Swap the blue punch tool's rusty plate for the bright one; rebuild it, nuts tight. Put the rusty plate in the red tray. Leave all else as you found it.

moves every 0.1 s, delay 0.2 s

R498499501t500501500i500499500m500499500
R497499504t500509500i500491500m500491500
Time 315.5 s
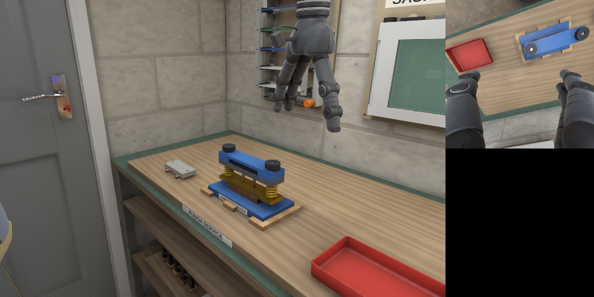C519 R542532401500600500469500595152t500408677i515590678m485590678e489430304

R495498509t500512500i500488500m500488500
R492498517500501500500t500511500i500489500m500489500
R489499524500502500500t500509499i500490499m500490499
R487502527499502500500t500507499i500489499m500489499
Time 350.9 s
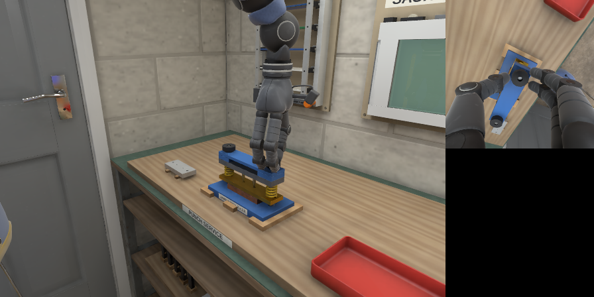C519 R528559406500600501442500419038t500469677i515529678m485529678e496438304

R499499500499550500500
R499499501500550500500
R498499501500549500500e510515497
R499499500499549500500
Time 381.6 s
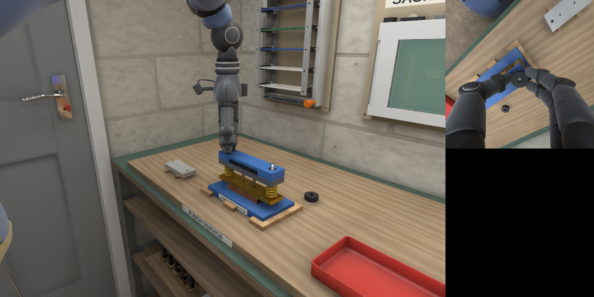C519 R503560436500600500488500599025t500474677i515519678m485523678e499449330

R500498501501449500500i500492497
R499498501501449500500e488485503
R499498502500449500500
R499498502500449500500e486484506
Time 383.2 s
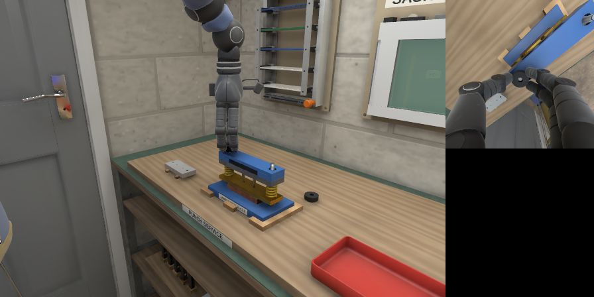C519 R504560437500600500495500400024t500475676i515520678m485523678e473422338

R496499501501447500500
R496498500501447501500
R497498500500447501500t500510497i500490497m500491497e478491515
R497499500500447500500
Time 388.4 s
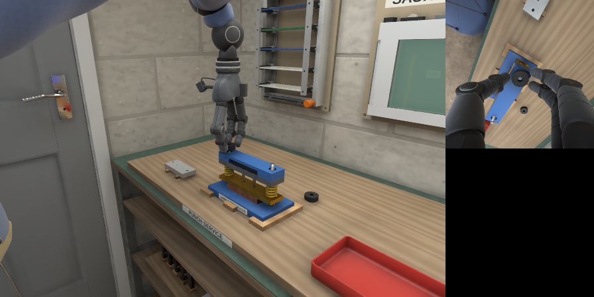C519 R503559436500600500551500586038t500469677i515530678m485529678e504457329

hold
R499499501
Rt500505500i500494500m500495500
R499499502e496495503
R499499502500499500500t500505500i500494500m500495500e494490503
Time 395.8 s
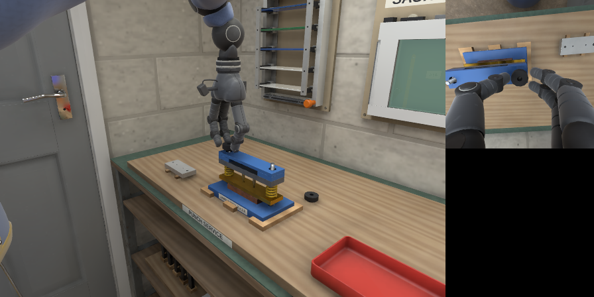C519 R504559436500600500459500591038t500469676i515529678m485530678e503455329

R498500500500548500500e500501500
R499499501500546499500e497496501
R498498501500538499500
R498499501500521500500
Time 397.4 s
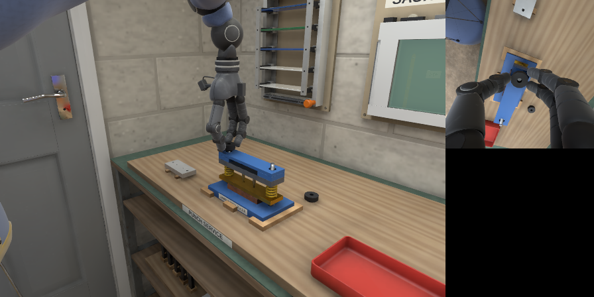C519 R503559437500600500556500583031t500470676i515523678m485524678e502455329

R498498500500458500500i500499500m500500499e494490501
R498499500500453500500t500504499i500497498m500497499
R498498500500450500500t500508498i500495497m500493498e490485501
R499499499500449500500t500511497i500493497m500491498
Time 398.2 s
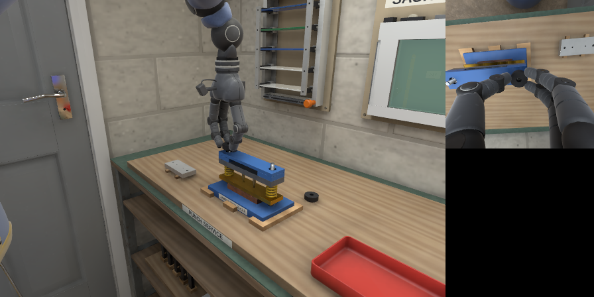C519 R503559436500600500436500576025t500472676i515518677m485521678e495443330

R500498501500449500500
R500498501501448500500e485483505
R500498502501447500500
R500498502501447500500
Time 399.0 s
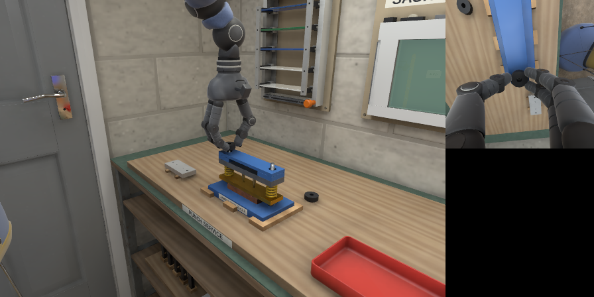C519 R504559436499600500415499447025t500473676i515518678m485521678e484431333

R499498503500448500500
R498497503501447500500
R498497503501447500500m500490497
R498498502501447500500e478487512
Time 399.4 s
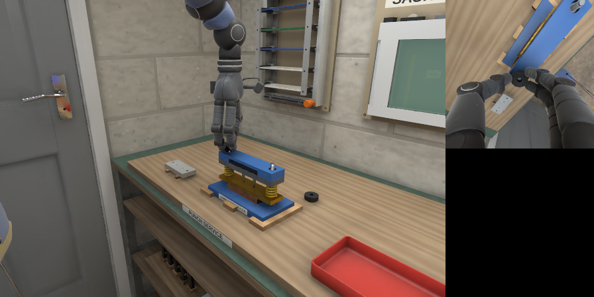C519 R504559436500600499477499403025t500473676i515519678m485522678e475424337

R497497503501447500500
R497497502501447500500
R497497502501447500500
R497497502501447500500
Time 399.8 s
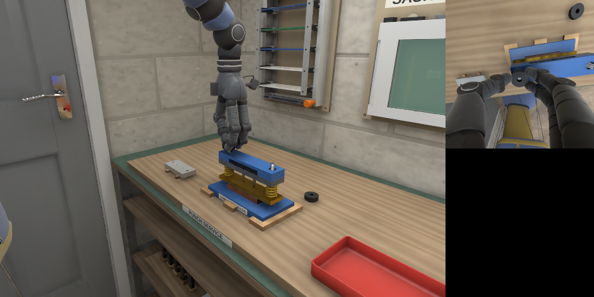C519 R504559437500600500560500420025t500473676i515519678m485522678e463416343

R497497501500448501500e477492516
R497497501500448501500
R497497501500461500500
R498497500501481500500
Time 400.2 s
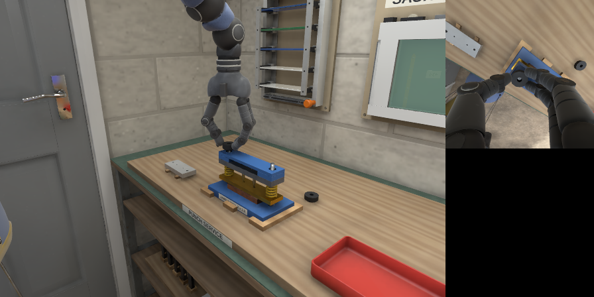C519 R504558437500600500599500485025t500473676i515519678m485522678e453412350

hold
hold
R499499500500500500500
hold
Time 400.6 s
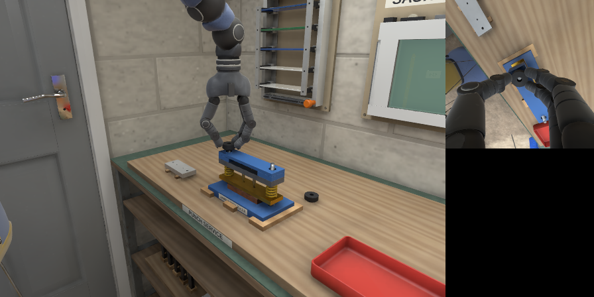C519 R504558437500600500599500512025t500473676i515519678m485522678e451412351

hold
hold
hold
R499499500
hold
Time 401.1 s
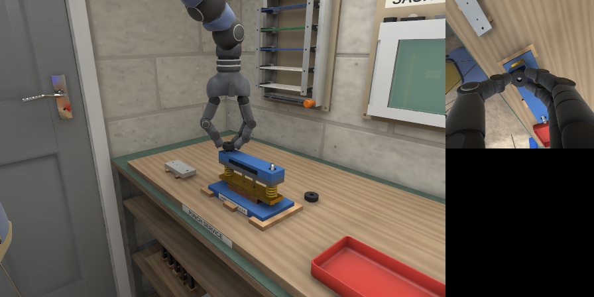C519 R504559437500600500599500512024t500473676i515518678m485521678e451412351

hold
Rt500508498m500490496
Rt500505499i500495499m500493498
R498498500500501500500t500501500i500499500m500498500e506503498
R497497500500502500500t500499500i500501500m500501500e510504496
R498498500500505500500t500498500i500503500m500502500e513505494
R498498501500511500500t500496499i500503499m500503499e520508491
R498499501500522500500t500496500i500504500m500503500e538517481
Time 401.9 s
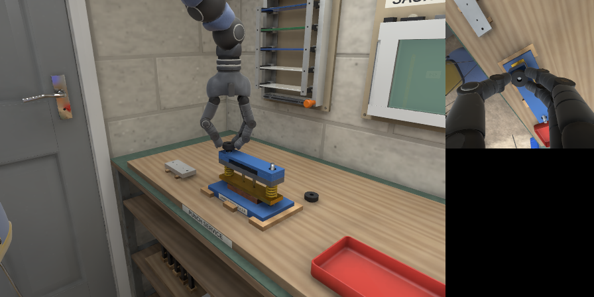C519 R504558437500600500599500510027t500472676i515519678m485523679e453412349

R498500500499534500500t500498500i500503500m500503500e554529473
R499500499499545500500t500502500e550530477
R499499500499551499500m500501499
R498498501499553499500
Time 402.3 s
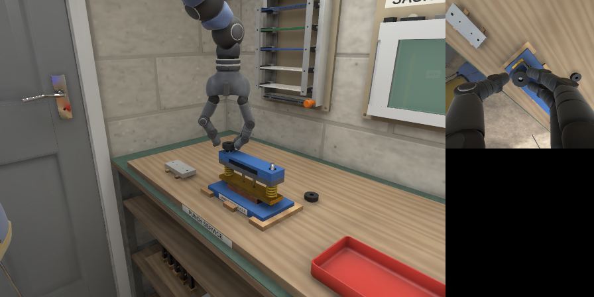C519 R503558437499600500598501479034t500468676i515523678m485527679e467418341

R498499501499552500500i500505500m500502500
R499500501500552500500t500499500m500502500
R499501501500553499500i500505500
R499500501499553500500e517518498
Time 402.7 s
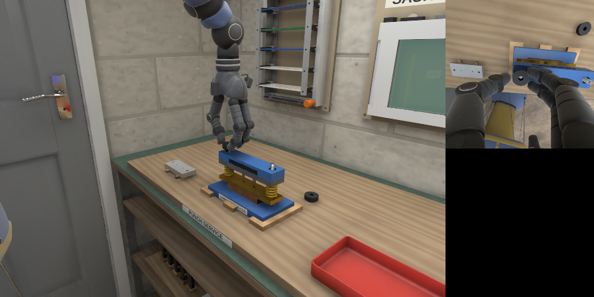C519 R503558437500600500548501413034t500470676i515526678m485528678e482429334

R499500501499553500500t500500501i500501500
R499499501499553500500t500500501
R499500500499547500500
R499499500500527500500
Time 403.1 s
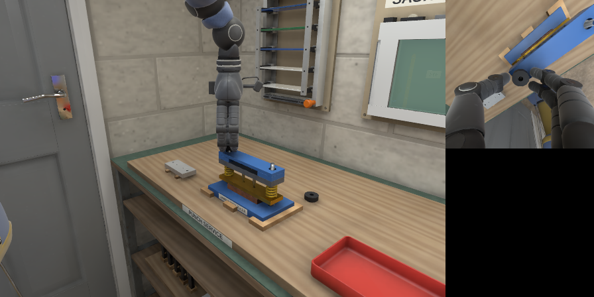C519 R504559437500600500472500404037t500469676i515529678m485529678e489436332

R498499501
hold
hold
R500499500t500506500i500495500m500495500
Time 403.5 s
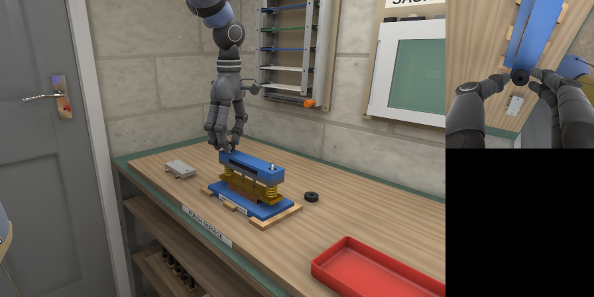C519 R504559437500600501442500419037t500469677i515529678m485529678e492439331

R500500499
R499499499500499500500t500506500i500495500m500495500
R499499499499497500500t500501500i500495500m500495500
R499499500499493499500t500500499i500495500m500495500
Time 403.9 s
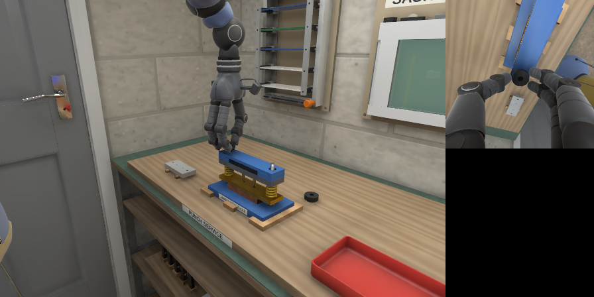C519 R504559437500600501442500418031t500473677i515526678m485526678e492439331

R499499500500487499500i500495500m500495500e495495503
R499499500500476500500t500504498i500498499m500499499
R499499501500465500500t500509498i500496499m500497499
R499499502500458500500t500514496i500494497m500494497e487487506
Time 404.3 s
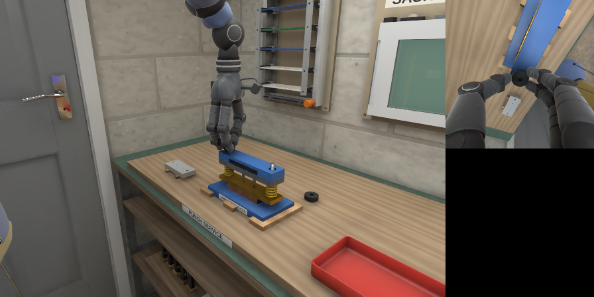C519 R504559436500600500451500413028t500472677i515522679m485522678e490438331

R498498502501454500500t500514496i500493497m500493497
R498498501501452500500i500492497
R499497500500451500500m500491497
R499498501500451500500t500511497e482485509
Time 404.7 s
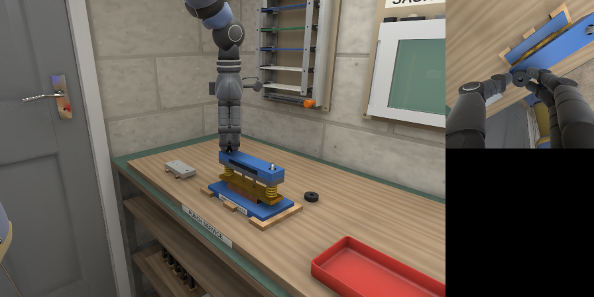C519 R504559437500600500516500401025t500475676i515523678m485523678e483430334

R499498501500452500500
R499498500500452500500
R499498500500452500500
R499498501501452500500
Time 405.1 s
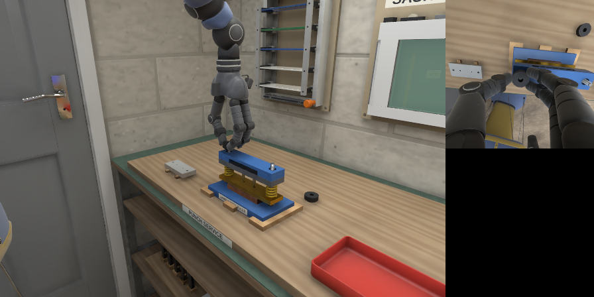C519 R504558437500600500577500436025t500475677i515522678m485523678e475424337

R499498501501455500500
R499498500500471500500e487493508
hold
R499499501500499500500
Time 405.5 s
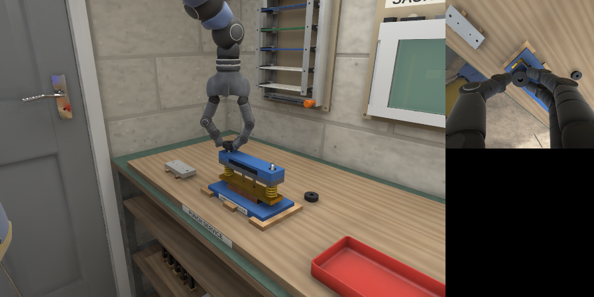C519 R504558437500600500600500492025t500474677i515522678m485523678e469420340

hold
R499497501
R499491501500501500500
R500485501500503500500
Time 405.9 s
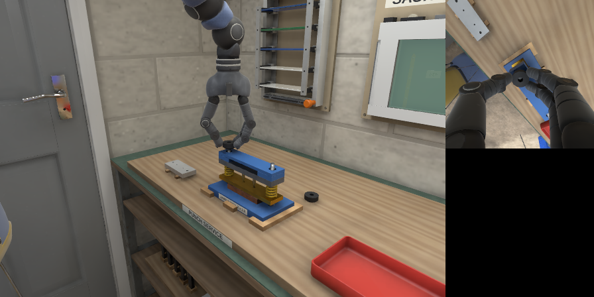C519 R504558437500600500600500501025t500474677i515522678m485523678e467419341

R504481502500506500500
R508483502500509500500
R514491502500514500500
R519500503500518499500
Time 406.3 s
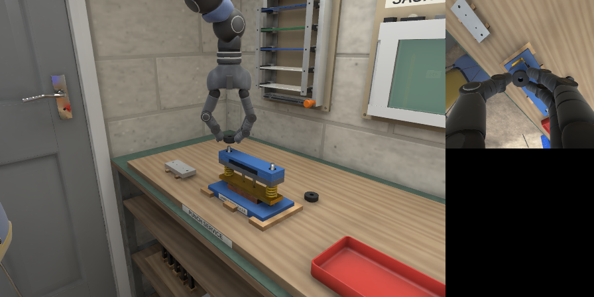C519 R505552437499600500600501495025t500474677i515522678m485523678e466417339

R527508505499524499500
R533511506499530500500e530529507
R536513506500535500500e537536503
R537513505500538499500e533535503
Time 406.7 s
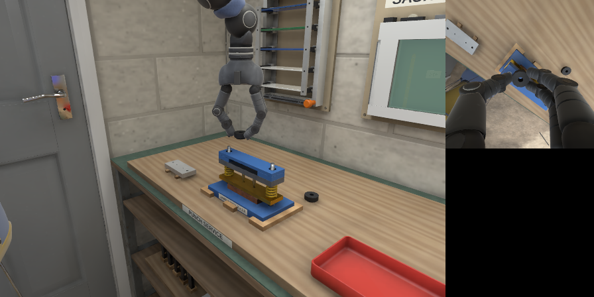C519 R513552438500600500596500471025t500474677i515522678m485523678e471421340

R535513505500540499500
R531515505499540499500
R527522504499540499500
R522529504500540499500
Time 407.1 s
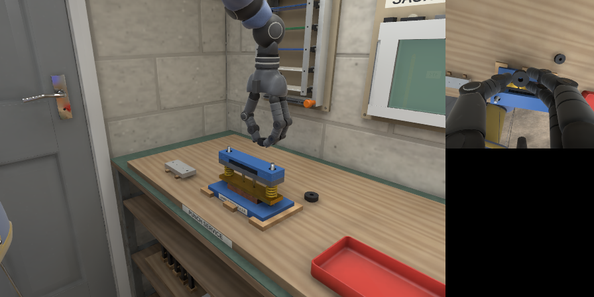C519 R529558440499600501566501425025t500474677i515522678m485523678e484435341

R515537502500538499500
R507542501499534499500
R501540501499527499500
R498534501500521499500
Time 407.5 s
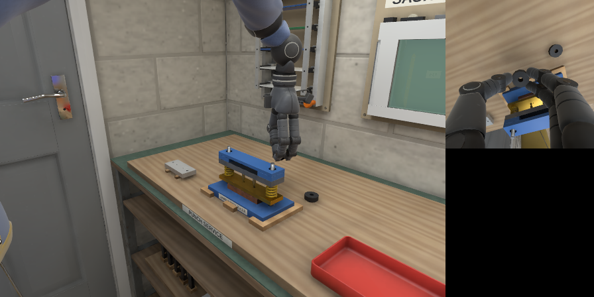C519 R539571441499600500513501401025t500474677i515522678m485523678e495450343

R498524501500513499500
R499515500500507499500
R499509500
R498507500
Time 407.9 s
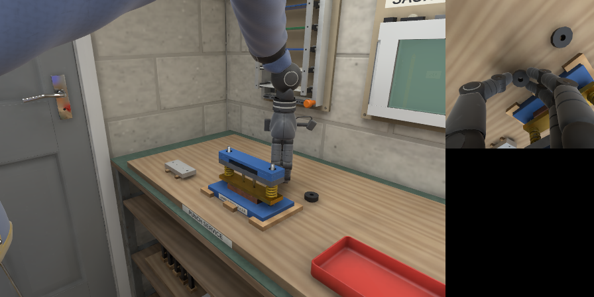C519 R540587441500600500480500402025t500474677i515522678m485523678e502463343

R499504501
hold
hold
hold
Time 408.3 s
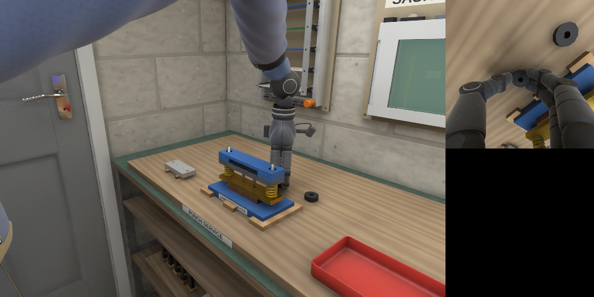C519 R540589441500600500479500402025t500475677i515522678m485523678e503464343

Rt500506498i500496499m500496499
Rt500499500i500499500m500499500
Rt500498500i500501500m500501500
Rt500497500i500503500m500503500
Rt500497500i500504500m500504500
Rt500493500i500509500m500509500
Rt500484500i500514500m500513500
Rt500483500
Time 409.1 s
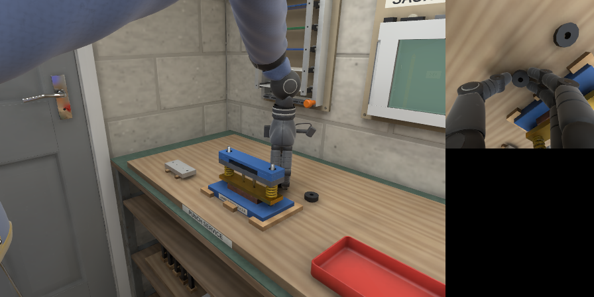C519 R540589441500600500479500402031t500472677i515525678m485526678e503465343

R499497500t500486499
R499492500500501500500t500497500i500505500m500503500
R499482500500503500500t500503500
R498471501500504500500t500505500i500501500
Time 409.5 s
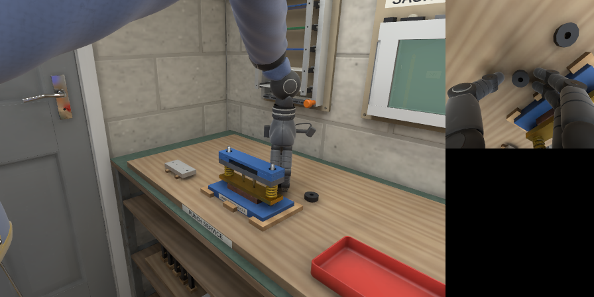C519 R540589441500600500479500402059t500456677i515537678m485538678e503464343

R499458501499507500500
R499449501499510500500t500502500e486477503
R498449500499512500500
R496452498499513500500
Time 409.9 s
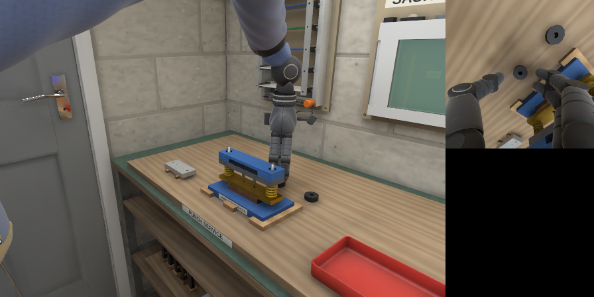C519 R540578441500600500472500404058t500458676i515540678m485539678e501459342

R492458494499514500500
R485463489499515500500
R477473482499515501500
R471482477499515501500e501489472
